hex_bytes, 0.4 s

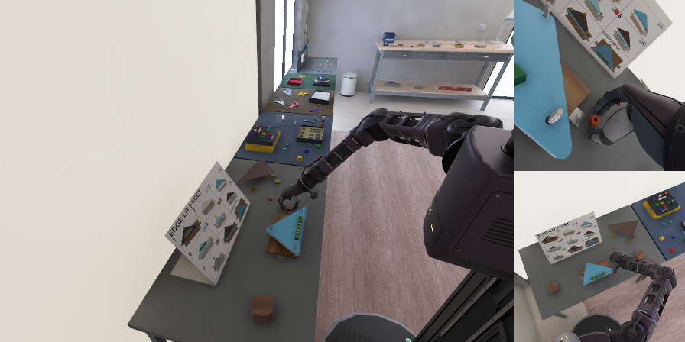R 110 744 764, 0 100 0, -98 0 18, 31, tips 13 18 104, 20 61 105, 5 61 105, -8 34 55, -18 33 50. Base. Camera 1501, -2 59 81, 100 3 0

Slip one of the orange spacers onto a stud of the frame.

800800800800800800BBD7FE8368008007BF8008007BF800800800800800800800800800800
